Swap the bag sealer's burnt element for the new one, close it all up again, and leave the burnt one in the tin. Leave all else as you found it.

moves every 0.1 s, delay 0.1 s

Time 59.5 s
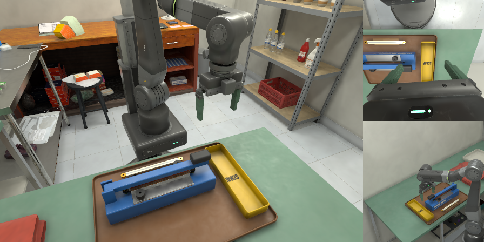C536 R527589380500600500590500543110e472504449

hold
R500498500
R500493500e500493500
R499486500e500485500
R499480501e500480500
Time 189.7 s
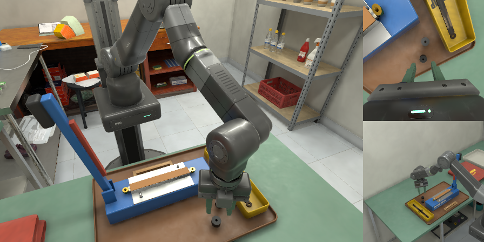C536 R523626322500600501600500490040e490513390

R499499501
hold
hold
hold
R499506501500495500500
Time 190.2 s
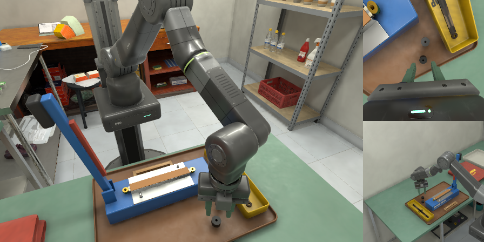C536 R523628322500600500599500490040e491514390

R499514501500489500500
R499519500500487500500
R499518500499487500500
R499515501499488500500
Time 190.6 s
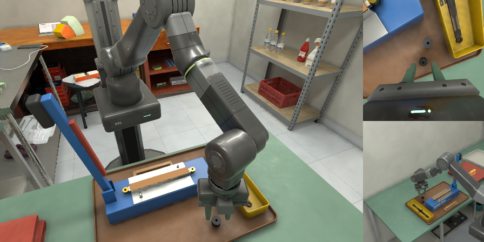C536 R523633322500600500600500503040e492517388

R499511501500491500500
R499505501
hold
hold
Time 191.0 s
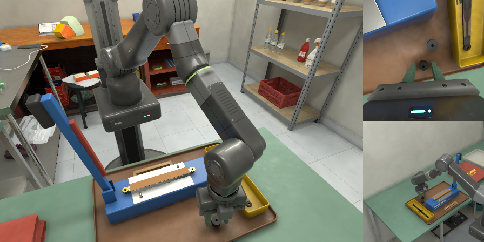C536 R523638322500600500599500516040e493519387

hold
R499499500500500500480
hold
hold
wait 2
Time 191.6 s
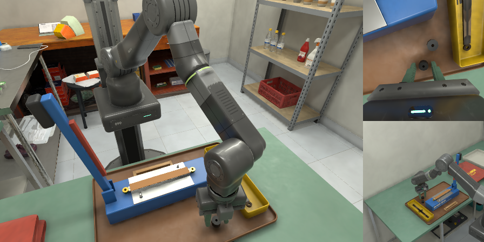C536 R523638322500600500599500515029e493519387

hold
hold
R500499501500500499493
R500499501500500499504
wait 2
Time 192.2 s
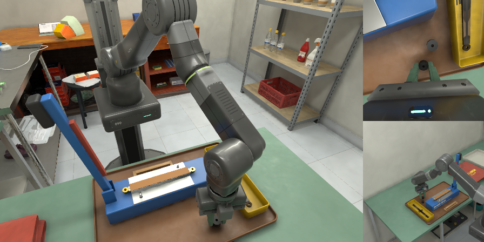C536 R523638322500600500599500515025e493519387

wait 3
R499489500
R499477500
R499462501
R498455502500499501500
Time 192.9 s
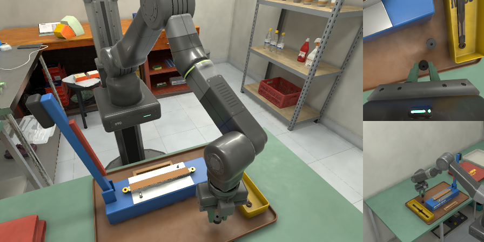C536 R523631322501600500599499515025e492517388

R491457503500496501500
R481467504500491500500
R466481507500484500500
R453493509500479500500
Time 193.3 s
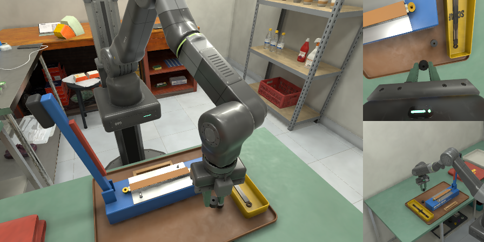C536 R517615323500600500597500525025e486506393

R447498511500476500500
R446499511500475500500
R447499512500475500500
R447500512500475500500
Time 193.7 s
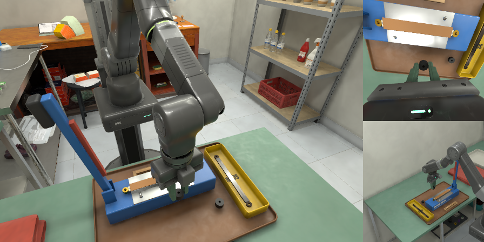C536 R495614328501600500581500558025e475497396

R449499511500476501500
R455500510500478501500
R469506507500485501500
R482511504500492500500
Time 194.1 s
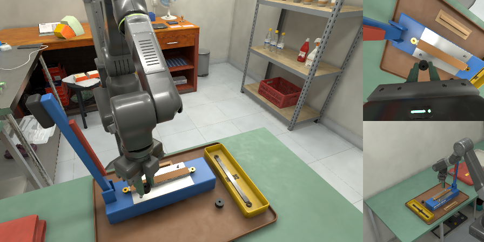C536 R474615333500600500558500582025e464491398

R493508502500496500500
hold
hold
hold
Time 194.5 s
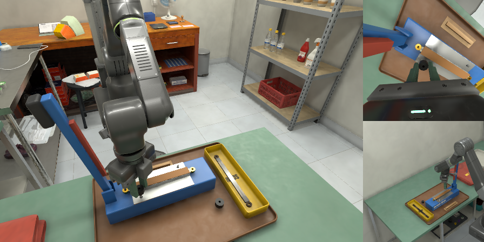C536 R472618333500600500553500585025e462492397

hold
R499500501
R499501501
R500502501
R500503501
R500504501
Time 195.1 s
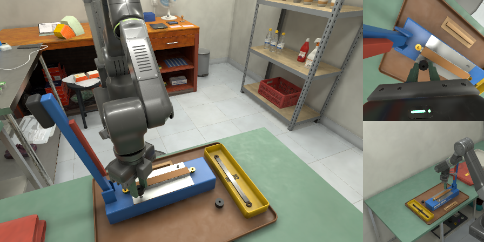C536 R471618333500600500553500585025e463492396

R500505501
R500505501
R500504501
R500503501
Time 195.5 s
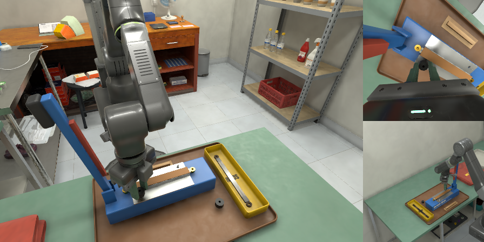C536 R472621333500600500553500585025e463493395

R500499501
hold
hold
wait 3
R499499501500507500500
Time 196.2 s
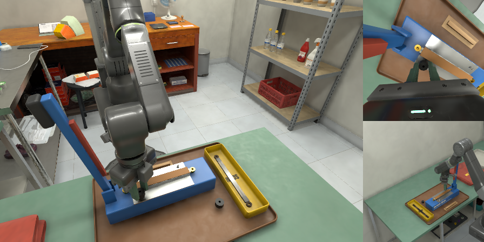C536 R472621333500600500553500585025e463493395

R499499501500516500500
R499499501500530500500
R499499501500543500500
R499499501500549500500
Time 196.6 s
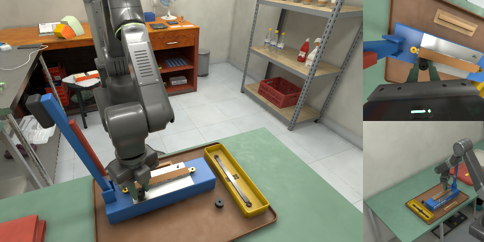C536 R472621333500600500578500562025e463493395

R499499501500550500500
R499500501500551500500
R499500501500551500500
R499500501500551500500
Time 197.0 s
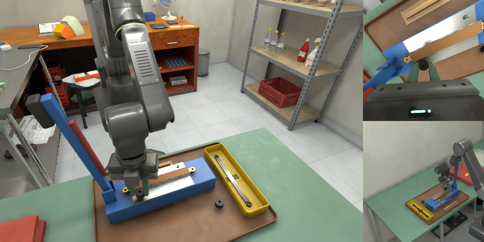C536 R472621333500600500600500491025e463493395

R499500501500550500500
R499500501500550500500
R499500501500551500500
R499500501500551500500
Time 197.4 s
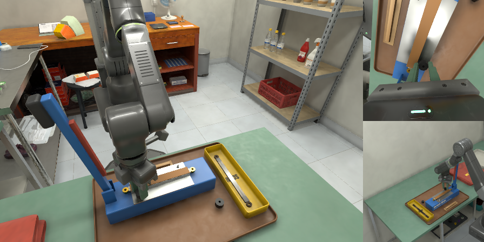C536 R472621333500600500567500425025e463493395

R499500501500551500500
R499500501500550500500
R499500501500550500500
R499500501500551500500
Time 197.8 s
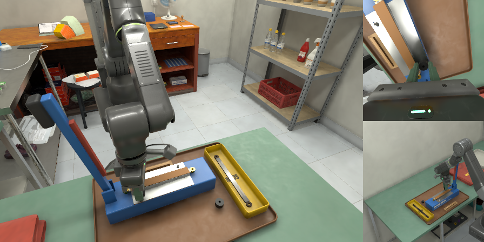C536 R472621333500600500497500400025e463493395

R499500501500551500500
R499500501500551500500
R499500501500547500500
R499500501500529500500
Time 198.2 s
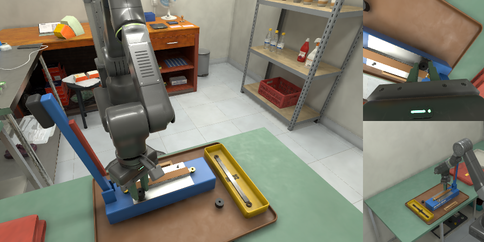C536 R472621333500600500429500429025e463494395

R499500501500511500500
hold
hold
R499500501500498500510
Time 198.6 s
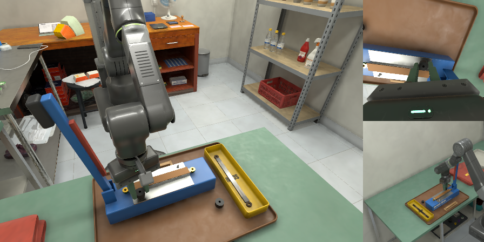C536 R472621333500600500418500443025e463494395

R499500501500493500509
R499500501500475500500
R499500501500457500500
R500500501500449500500
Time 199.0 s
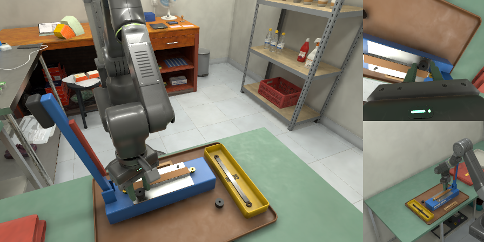C536 R471621333500600500434500424035e463494395

R500499501500448500500
R500499501500448500500
R500499501500448500500
R500499500500448500500
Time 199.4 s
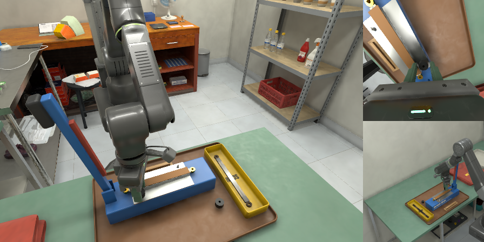C536 R471621333500600500507500400034e463493395

R500499500500448500500
R500499501500448500500
R500499501500448500500
R500499501500448500500
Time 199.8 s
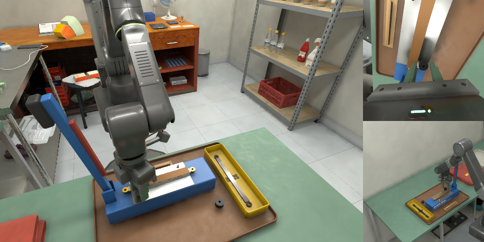C536 R472621333500600500575500434034e463493395

R500499501500448500500
R499499501500449500500
R499499501500449500500
R500499500500448500500
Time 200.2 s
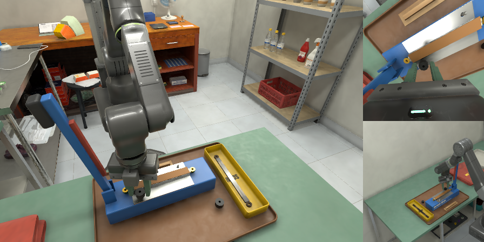C536 R471621333500600500600500505034e463493395

R500499500500448500500
R500499501500448500500
R500499501500452500500
R500499501500470500500
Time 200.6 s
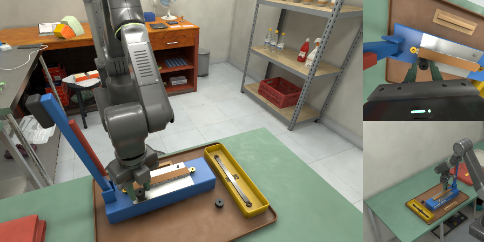C536 R472621333500600500568500574034e463493395

R500500501500489500500
hold
hold
R499499500499502500486
